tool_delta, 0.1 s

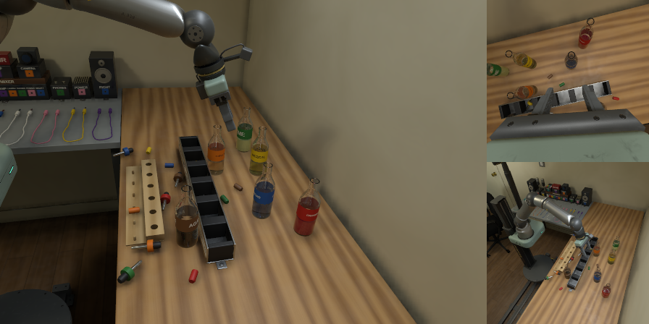R -4 363 768, 37 93 5, 13 0 -99, 56. Base. Camera 655, 5 53 85, 100 -9 0

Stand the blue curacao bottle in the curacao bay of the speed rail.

R524509546499509501500 B500500500
